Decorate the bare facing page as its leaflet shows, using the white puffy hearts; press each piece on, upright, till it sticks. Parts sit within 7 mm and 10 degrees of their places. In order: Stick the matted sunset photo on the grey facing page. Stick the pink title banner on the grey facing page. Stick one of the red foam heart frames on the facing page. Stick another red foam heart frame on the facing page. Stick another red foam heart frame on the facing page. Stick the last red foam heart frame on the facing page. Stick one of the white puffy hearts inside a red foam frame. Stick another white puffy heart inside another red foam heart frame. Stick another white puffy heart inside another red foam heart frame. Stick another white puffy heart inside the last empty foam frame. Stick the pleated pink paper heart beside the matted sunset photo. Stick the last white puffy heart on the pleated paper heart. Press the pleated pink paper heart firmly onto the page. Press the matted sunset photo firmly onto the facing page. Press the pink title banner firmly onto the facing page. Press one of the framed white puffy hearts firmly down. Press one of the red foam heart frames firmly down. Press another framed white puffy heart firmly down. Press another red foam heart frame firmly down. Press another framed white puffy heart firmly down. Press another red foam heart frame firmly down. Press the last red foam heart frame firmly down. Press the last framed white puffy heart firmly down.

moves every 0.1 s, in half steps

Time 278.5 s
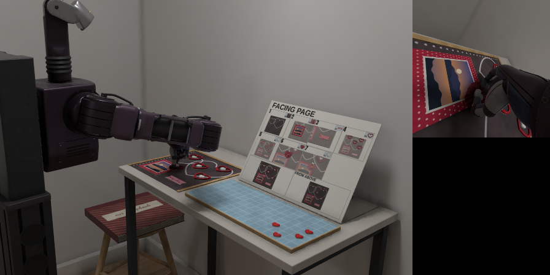C516 R469637637501600502516498599015t514520591i515558592m505537556r491534550l482534545e495585553

R497486497m500500505l501498503e506486497
R497490497m500500504
Rr500500502l501499503
Rm500500502
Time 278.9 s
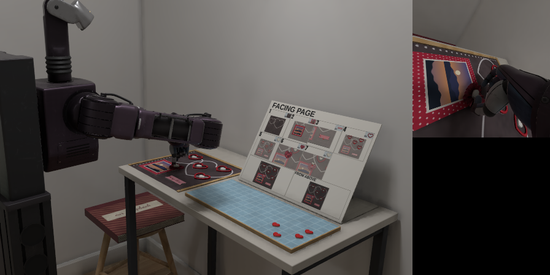C516 R469636637501600502516498599013t514522590i514557591m505537562r492533553l482533548e495583553

Rr500500502
Rl500500501
Rt500505500i500495500r500501502l500500501
R500500500
R501500499
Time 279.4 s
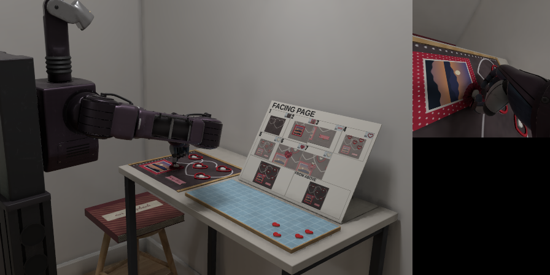C516 R469636637501600502516498599008t514525590i515554592m505537562r492534555l482533550e495583553

R501502499i500495500
R501502499i500495500
Rt500501500i501495500
Rt500502500i501495500
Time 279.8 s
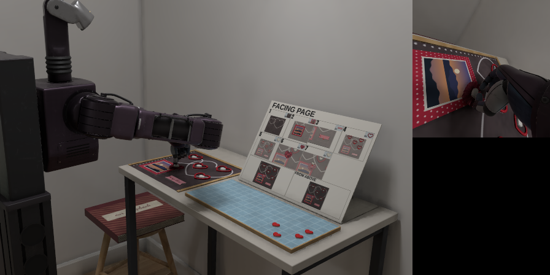C516 R470636637501600502516498599003t514527590i515548592m505537562r492534556l482533550e495583552

Rt500503500i500495500
Rt500504500i500495500
Rt500504500i500496500
Rt500504500
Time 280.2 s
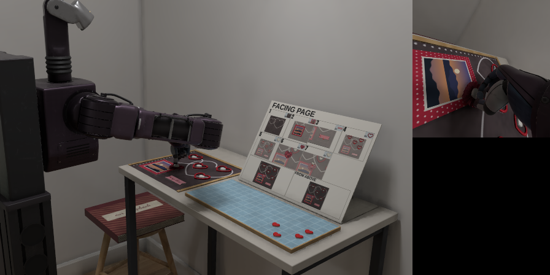C516 R470636637501600502516498599000t514531590i516544592m505537562r492534556l482533550e495583552

Rt500504500
R499502501t500504500
R499506501t500504500i500499499
R497508500t501502499i501497498m500500499r500500499
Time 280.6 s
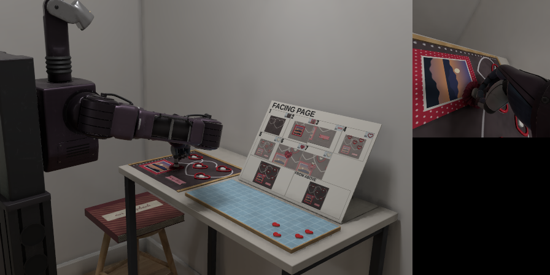C516 R470637637501600502516498599000t514534591i516544592m505537562r492534556l482533550e495584552

R497506500t501502498i501496497m500500498r500500498l500500498
R497506500m500500497r500500497
R497506500m500500497
R499506499t500502499i500497499m500500497r500500498l500500498
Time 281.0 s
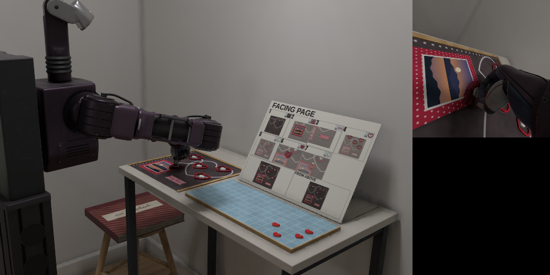C516 R470638637501600502516498599000t515534590i516542591m505537560r492534553l482533548e495584552

R499508499t501505497i501495497r500501498
R499508499t501508496i501492496m500500497r500500498l501501498
Rr500500498l501501498
Ri501492496m500500497r500500498
Rr500500498l500500498
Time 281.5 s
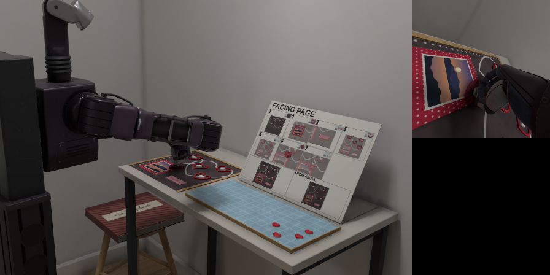C516 R470638637501600502516498599000t514534590i517541590m505537556r492534550l482534545e495585552

Rm500500498r500500498l500500498
Rm500501498r500501498
Rl500501499
Rr500501499
Rr500501499
hold
R500504500
R500500500
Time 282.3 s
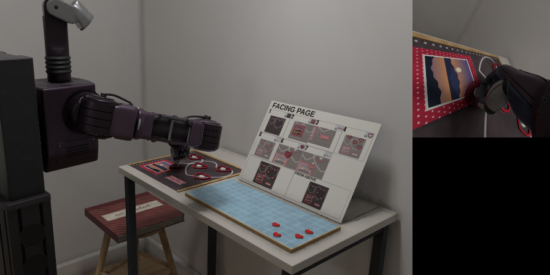C516 R470638637501600502516498599000t514534590i516541591m505538553r492536547l482535543e495585552

R499500499
R497500497
R497500497
R496500496
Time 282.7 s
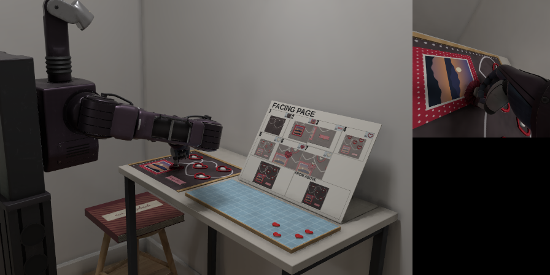C516 R470638637501600502516498599000t514534590i516541591m505538553r492536547l482535543e495585552

R497496497
R499492499
R499484501
R497476500
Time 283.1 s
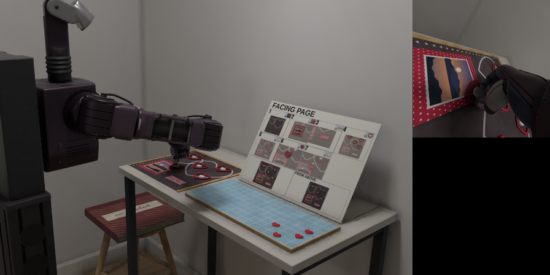C516 R470637636501600502516498599000t514534590i516541591m505538553r492536547l482535543e496584552

R497474500
R497480500
R497488500
hold
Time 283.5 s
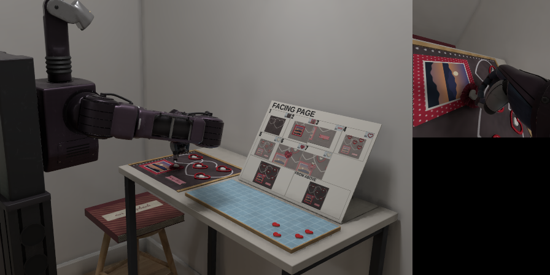C516 R470632636501600502516498599000t514534590i516541591m505538553r492536547l482535543e496582552

Rt501506497i501495497m500500499r499501499l500501499
Rt501502499i500499499
Rt501501499m500500501r500500501l500500501
Rt502501500i500503501
Rt517509500i498516509m500497515r500498504l501499502
Rt532521495i498548509m498514543r500499527l502497513
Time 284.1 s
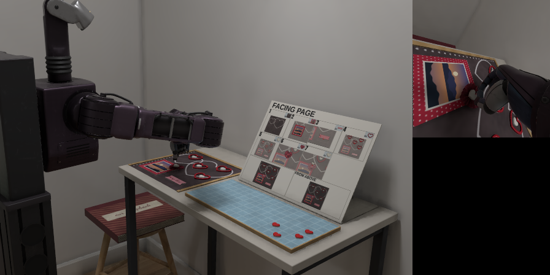C516 R470632636501600502516498599000t515533590i516544592m505538554r492536548l482535544e496582552

Rt536533486i504565497m497558550r496527550l497508535
Rt523539477i507560482m498588523r492573541l487542541
Rt505537474m500576496r492588509l482569517
Rt493526481i505513489r497564485l486561495
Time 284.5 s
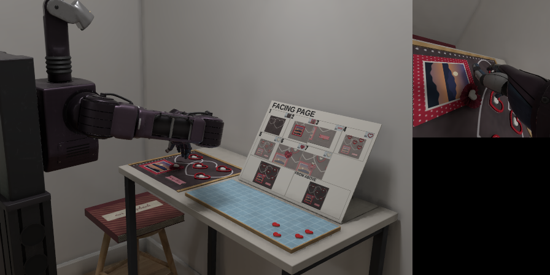C516 R470632636501600502516498599027t555574572i520615587m503613599r485595600l471568589e496582552

Rt493512490i501500500m501510493l493529488
Rt496497502i496481515m500484509r502498500l499508493
Rt495481510i492453524m500443512r503460517l502485509
Rt487469511i493433518m501419485r505424501l510451508
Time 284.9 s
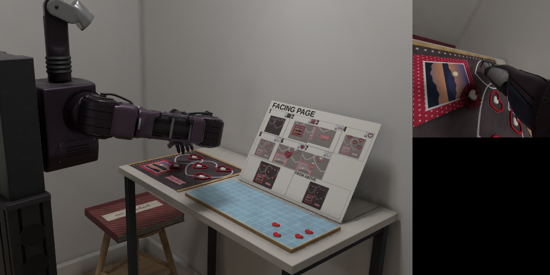C516 R470632636501600502516498599008t547581567i517601598m503603603r486610592l466597577e496582552

Rt476461503i497441507m502433462r506424470l515435484
Rt477468497i500466499m502467460r504452459l512450467
Rt483478497l508479469
Ri500497499m500499493
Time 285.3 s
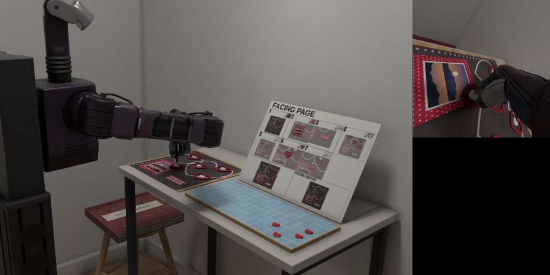C516 R470632636501600502516498599000t522542570i514546606m505537565r491534562l480532556e496582552

Rt497497499r500499495l501500495
R496500504t498498498i501496499r500500496
R490500510i501496499r500501496l500501497
R485504516i500497499
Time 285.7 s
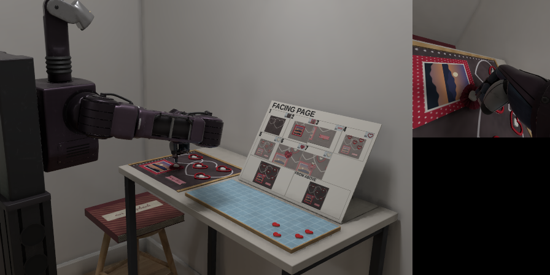C516 R469632637501600502516498599000t518538568i515542605m505536563r491533556l481532551e496582553

R483508517
R488512513
R492514506
R496512502
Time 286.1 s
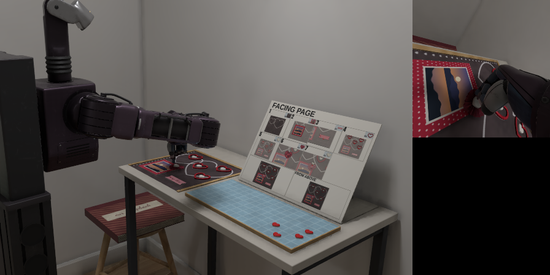C516 R467635640501600502516498599000t518537568i514540604m505536563r491534555l481533550e494583556

R497508500
R497504500
R494504497i500502501
hold
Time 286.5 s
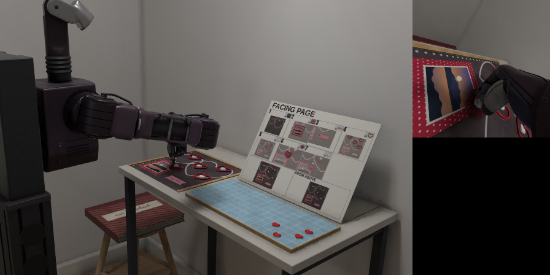C516 R467636640501600502516498599000t518537568i515540604m505536563r491534555l481533550e493584556

R494504494
R494498497i499500500e503492500
R494490497i500499500
R496486499
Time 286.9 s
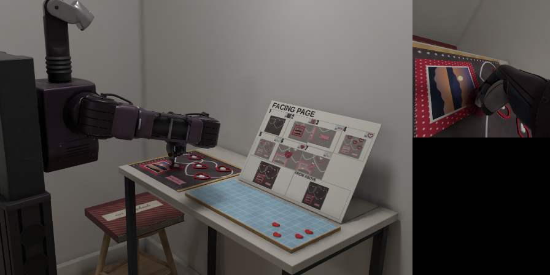C516 R466635639501600502516498599000t518537568i514541605m505536563r491534555l481533550e494583556

hold
R497494500
hold
hold
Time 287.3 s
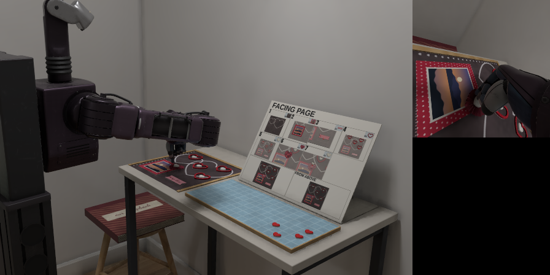C516 R466634639501600502516498599000t518537568i515540605m505536563r491534555l481533550e494582555

R489500500
R475500501
R459502500
R452506498
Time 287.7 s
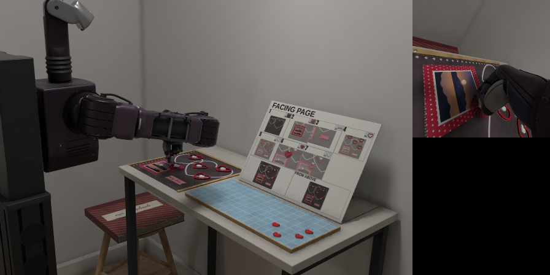C516 R463634639501600502516498599000t518537568i515540605m505536563r491534555l481533550e493583557

R455510498
R467512499
R480510501
R492510500
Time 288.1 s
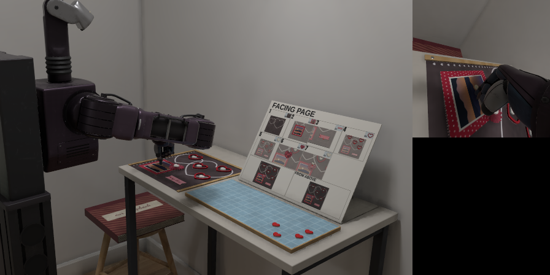C516 R455636639501600502516498599000t518537568i515540605m505536563r491534555l481533550e490586560

R497510500
R499508499
hold
R498504496
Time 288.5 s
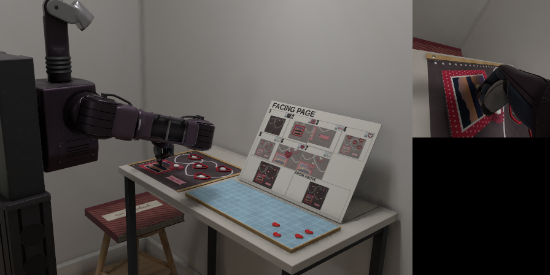C516 R455637639501600502516498599000t518537568i514540605m505536563r491534555l481533550e490586560

R500504494
R498504493
hold
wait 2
R500498497
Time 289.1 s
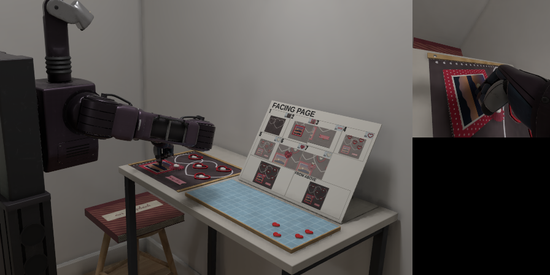C516 R455637638501600502516498599000t518537568i514541605m505536563r491534555l481533550e490587559

R501492496
R505488489
R509488479
R516488463e525488465
